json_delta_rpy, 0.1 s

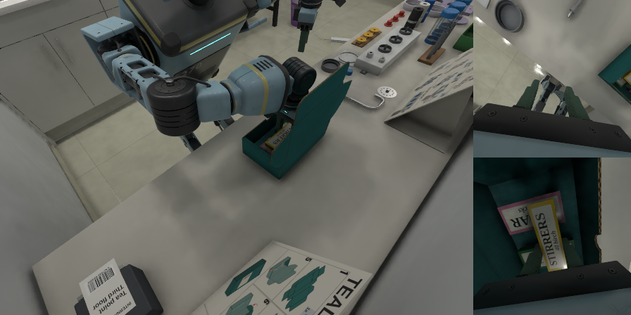R 511 5 39, -1 -1 -100, -100 0 1, 39. L 360 267 172, 0 1 -100, 43 -90 -1, 51. Base. Camera 773 -435 595, -45 38 -81, 70 71 -5

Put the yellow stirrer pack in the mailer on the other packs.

{"right": {"position": {"x": 0.0, "y": -0.1, "z": -1.2}, "grip": 0.47}}
